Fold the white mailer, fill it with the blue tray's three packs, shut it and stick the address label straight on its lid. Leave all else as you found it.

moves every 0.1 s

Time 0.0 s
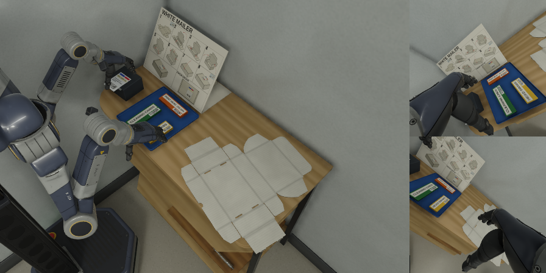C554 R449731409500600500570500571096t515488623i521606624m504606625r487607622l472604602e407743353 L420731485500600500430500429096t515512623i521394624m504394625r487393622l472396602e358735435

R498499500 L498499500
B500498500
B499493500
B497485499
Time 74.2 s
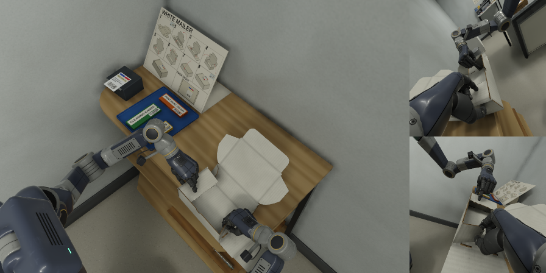C554 R517791367458589516453463580000t511544620i518553625m507545563r490543557l478541551e514785282 L482781401512599490424516563024t515476624i514417626m507457574r490459566l479460559e393774415

L502516499507500509500i500505500
L502516499507500509500i501508500
L501516500506500508500i501508500
L500511501504499505500i501509500
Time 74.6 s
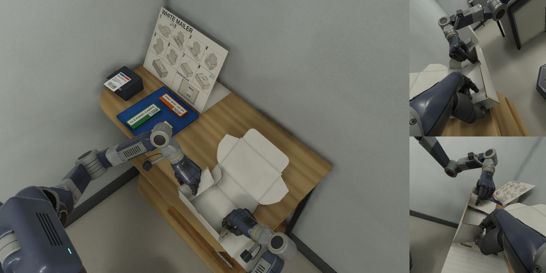C554 R517791367458589516453463580000t511544620i518553625m507545563r490543557l478541551e514785282 L482786401501600499423502564021t515476624i514424626m507457573r490459566l479460559e396771416

Li501508499
Li501508499
Li501508499m499499502
Li501508499
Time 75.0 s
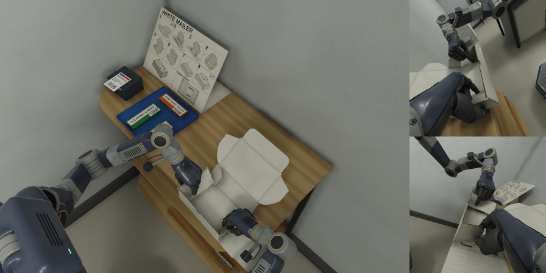C554 R517791367458589516453463580000t511544620i518553625m507545563r490543557l478541551e514785282 L483787401501600500423501563019t515476624i514427626m506457573r490459566l479460559e397771416

Li501508499
Lt500497500m500500501
Lt501494499i502510498m500500498r500500498l500500498
Lm500500497r500500497
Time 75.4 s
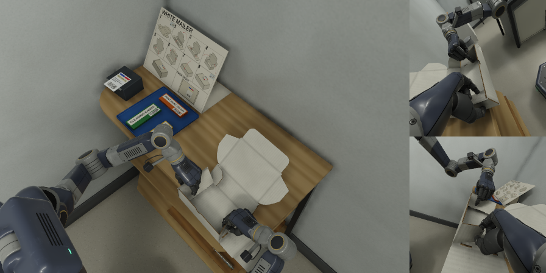C554 R517791367458589516453463580000t511544620i518553625m507545563r490543557l478541551e514785282 L483787401501600500423500563018t515475624i515428626m506456573r490459565l479460559e397771416

Li501509498l500500497
Lt501493499i501509499m500500497r500500497
Rt507522490i504471484r500501499l500501500 Lm500500497r500500497l501499498
R498512501t503510497i501486495 Lt501494499i501507499m500500497l501499498
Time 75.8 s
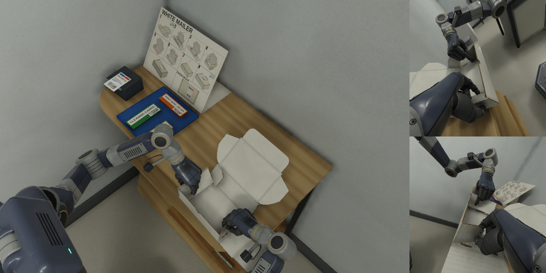C554 R517791367458589516453463580000t511544620i518553625m507545563r490543556l478542551e514785282 L482787401500600500423500563016t515473624i515430626m506455569r490459561l479460555e397771416

R499509500t500499500i499500500r500499500l500499500 L498503502t500497499i500505499m500500497r500500497l501499498
R499507500t500498500i500501500r500499500l500499500 L498504502t500499500i500504499r500499498l500500498
R499505501t501497500i501501499e500500498 Li500503499m500501499r500499499l500500499
R499501501t501497500i501502499 L498503501t501500500i500501500m500502501r500500501l500501501
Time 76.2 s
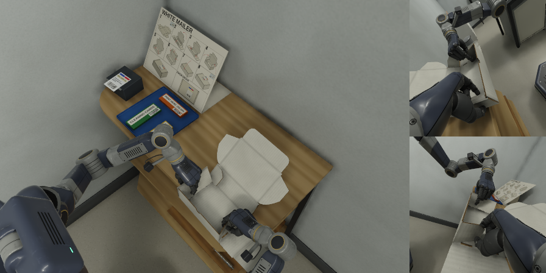C554 R517792367457589516453463580000t510541621i517556625m507545563r490542556l478541551e514785281 L482788402500600500423500563016t515474624i515432625m506455566r490459559l479459553e396771416

R499498499t502493502i499506500m500500502r500499502l501499502 Lt501500500m500501503r500500503l500501503
R499498499t504490503i498508500m500499507r500499506l501499505 Li500499500m500501504
Rt505490503m500500506r500499506l501499505 Lm500501504r500500503l500500502
R499499500t503494502i499502500m500500503r500499503 Lt501500500m500501504l500500502
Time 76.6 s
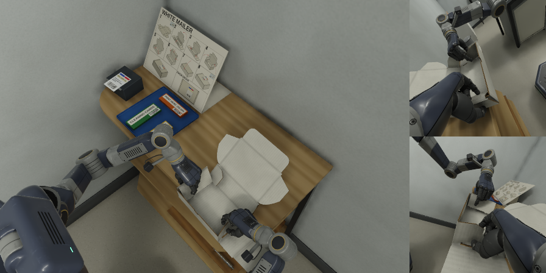C554 R517791367456588516453462580008t514531624i516564625m507544569r490541562l479540556e514784281 L482788402500600500423500563017t515475624i515430625m506456568r490459562l478460556e396771416

R499499499501500499500m500499504r500500502l500500502 Lm500500504r500501502
R499498499502500497500r500500502l500500502 Lt500499500m500500504
R500496498503501494500m500499504 Lt500498500i500502500
R500495498504501493500r500500502l500500502 Lt500496499i500503500m500500502r500500499l501500499
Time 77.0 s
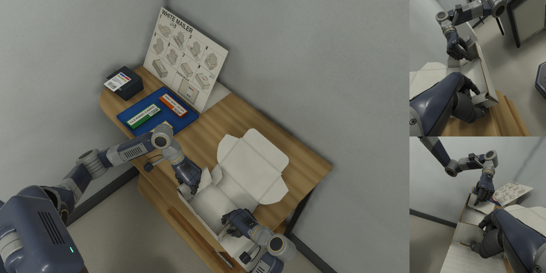C554 R517790366462590520452462579009t515529624i515563625m507542572r490541564l478540558e514785280 L483788402500600500423500563017t515475624i515430625m506456570r490460564l478460558e396771416

R500495498504500492500t501502500m499501502r500500502 Lm500500501
R501495498504500492500 Lt501498500i500502500m500500499r500499498
R500494498504501492500 Lm500501500
R500495497504501492500 Lt501499500i500501500m500500501r499500500
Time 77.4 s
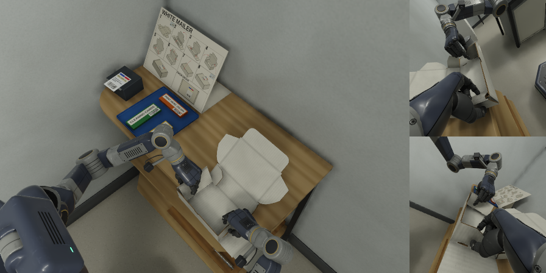C554 R518788366473593526448463577007t515531624i515563625m506543574r490541566l478540559e513786278 L483788402500600500423500563017t515476625i515431625m506456569r491459562l479460557e396771416

R500495497504501493500
R500496498503500495500 Lt500499500m500500502r500500501l500500501
Lr500500501
Lm500500502l500500501
Lm500500502r500500501
R499500500 Lr500500501l500500501
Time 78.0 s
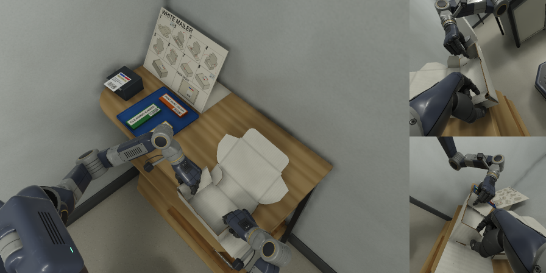C554 R519787365479593529446464576007t515531624i516563625m506543574r490541566l478540559e512787276 L482788402500600500423500563018t515476625i515431625m506456571r490460564l478461558e396771416

Lm500501502
Lr500500501
R498500500
L498502501500500500500m500500502
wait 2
Rt500504500i500497500
hold
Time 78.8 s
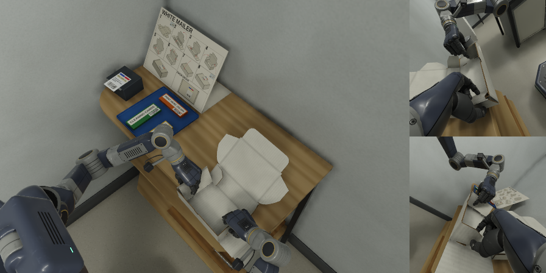C554 R518787365479593529446464576006t515532624i516563625m506543574r490541566l478540559e512787276 L482788402500600500423500564018t515476625i515431625m506456572r490460565l478461558e396771416

Ri500496500
Rt499504500i500496500
Rt499504500i500496500
Rt500504500i501496500
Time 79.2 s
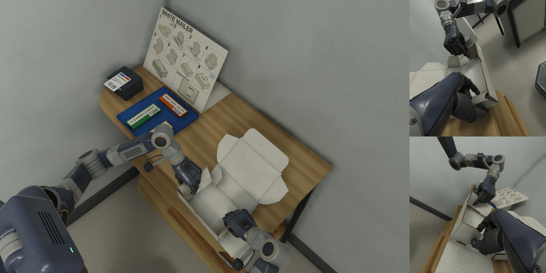C554 R518787365479593529446464576000t515536624i516558625m506543574r490541566l478540559e512787276 L482788402500600500423500564018t515476625i515431625m506456572r490460565l478461558e396771416

Rt500505500i500496500
Rt500505500i500496500
Rt500499500
Rt501509496i502491496
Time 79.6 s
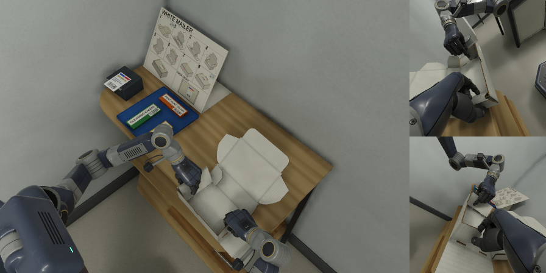C554 R518787365479593529446464576000t515539625i516555626m506543574r490541566l478540559e512787276 L482788402500600500423500564018t515476625i515431625m506456572r490460565l478461558e396771416

Rt503522490i504479490m501500497r500500497l501500498
Rt504533483i506471483
Rm500500497l501500497
Rm500500497r500500497
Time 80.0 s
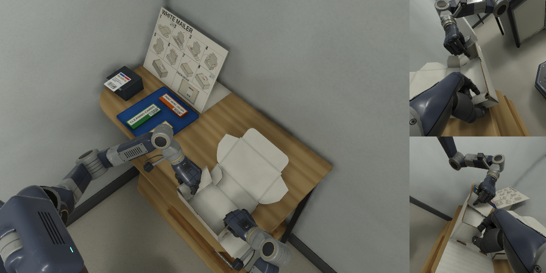C554 R518787365479593529446464576000t514542623i517553625m506544571r490541563l479540557e512787276 L482788402500600500423500564018t515476625i515431625m506456572r490460565l478461558e396771416

Rm500500497l500500498
Rt506529485m500500497r500500497l500500498
hold
Rm500500497r499500497l500501498
hold
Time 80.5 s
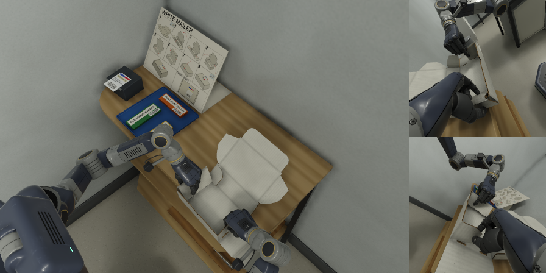C554 R518787365479593529446464576000t514542623i517553625m506544567r490541559l479540554e512787276 L482788402500600500423500564018t515476625i515431625m506456572r490460565l478461558e396771416

R499500500m500500497r500501497l500501498
R500501500
R500504501500500501500
R500505501499499502500m500501498r499501499l500501499
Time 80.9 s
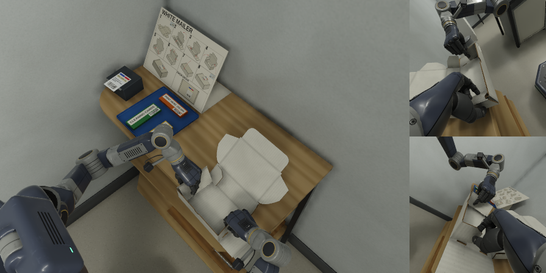C554 R519787366478593529446464576000t514542623i517553625m506544564r490541557l478541552e512787276 L482788402500600500423500564018t515476625i515431625m506456573r490460565l478461558e396771416

R500507501 L498499501499500499500
R500507501499499501500 L499496501498500498500
L499490502497500497500
L498485502497500496500i500501500
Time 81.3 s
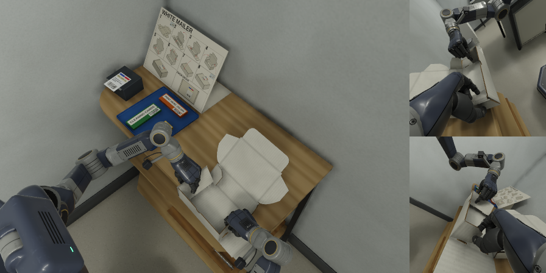C554 R519789366476593528446464576000t514542623i517553625m506545563r489542556l478542551e512786277 L483785402503600497423504564018t515476625i515430626m506456573r490460565l478461558e396771416

R498503499 L498481501497500496500
L498479501497500496500
R499503499 L498479503497500497500e500491505
L498479505t500498499
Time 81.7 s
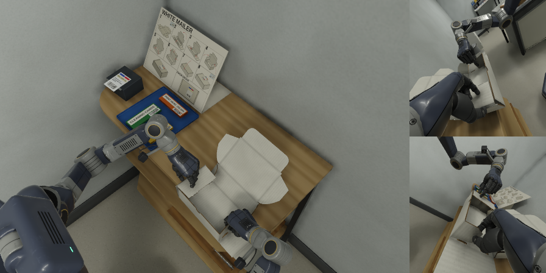C554 R519789366476593528446464576000t514542623i517553625m506545563r489542556l478542551e512787277 L482776403509599493423511563018t515476625i515430626m506456573r490460565l478461558e395769417

L498478507500500500500t500498499i500502499
L498478507502500502500t500501500i500500499m500500501r500500501l500500501
L499477508504500504500i500499500
L500483507504500504500
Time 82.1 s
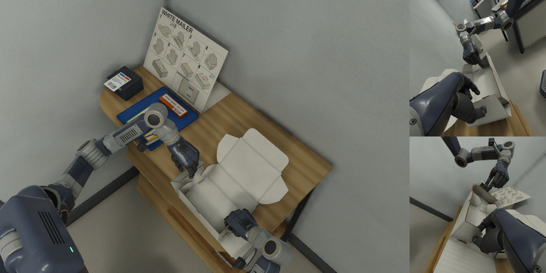C554 R519789366476593528446464576000t514542623i517553625m506545563r489542556l478542551e512787277 L481766407505600497423506564018t515476624i515430625m506457574r490460566l478461559e398761420

hold
L500499500500500500500
hold
R499499499t507528486i506471483r500501499 L499500499500500500500
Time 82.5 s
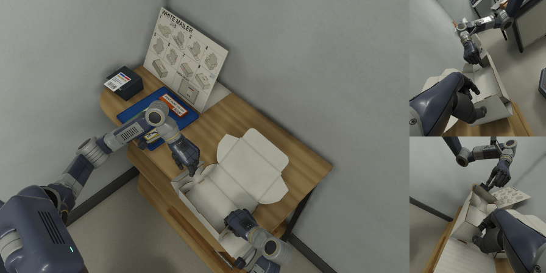C554 R519789366476593527446464576000t514542623i517553625m506545563r489542556l478542551e512787277 L482766408504600497423505564018t515476624i515430625m506457574r490460566l478461559e399759421

L499500499
hold
hold
hold
R500504499 L499495500501500500500
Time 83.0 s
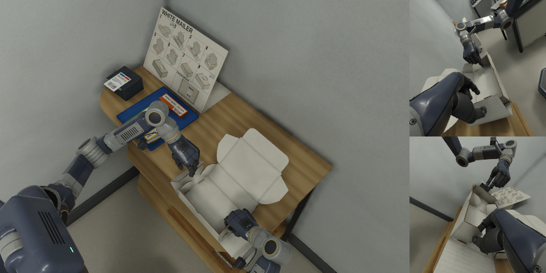C554 R519788366476593527446464576000t515542623i517553625m506545563r490543556l478542551e513786277 L482766408504600497423505564018t515476624i515430625m506457574r490460566l478461559e399759421

R500505499500501500500 L500492500502500500500
R500505499 L509492500508500500500
L519494500514501498500
L525495500518501497500
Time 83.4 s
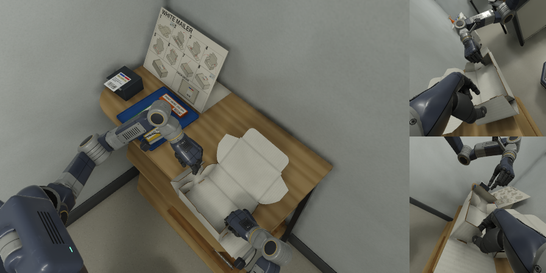C554 R519789366477593528446464576000t515542623i517553625m506545563r490543556l478542551e512787277 L486763409505599509423498564018t515476624i515430625m506457574r490460566l478461559e403754421

L524496500517500497500
L514497500511500498500
L504499500
hold
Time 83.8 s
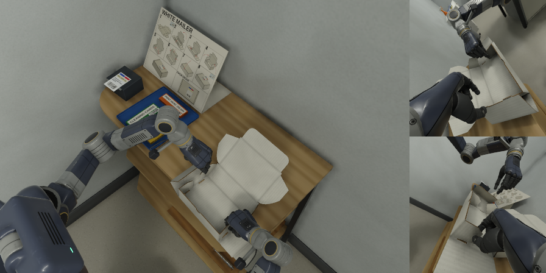C554 R519789366477593528446464576000t515542623i517554625m506545563r490543556l478542551e512787277 L493762409507596526423489563018t515476624i515430625m506457574r490460566l478461559e407750421

hold
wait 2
L499499499
L498498498
hold
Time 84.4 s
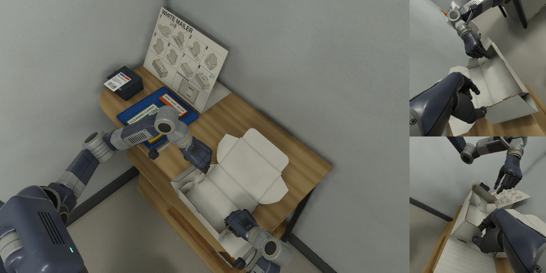C554 R519789366477593528446464576000t515542623i517554625m506545563r490543556l478542551e512787277 L492762409508596525423489563018t515476624i515430625m506457574r490460566l478461559e407750421

hold
hold
L503505497505499495500t500498500i500503500
L506511495510497490500t501491498i501508498m500500499l501500499
